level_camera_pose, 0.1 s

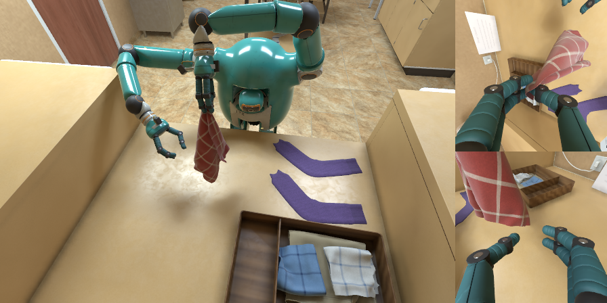R -225 683 586, 65 53 -55, -65 0 -76, 36, tips 0 -27 146, 12 26 147, -12 26 147. L -80 460 558, 2 82 -57, 22 56 80, 0, tips 0 2 143, 12 -5 145, -12 -6 145. Base. Camera 878, -4 77 64, 100 5 0
R444671396565553445435500424036t500500500i500500500m500500500 L480615390502582443522556580000t500500500i500500500m500500500 B500500500

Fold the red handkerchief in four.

Rt500499500m500501500 L480615390502582443523555580000t500485491i500514493m500514493
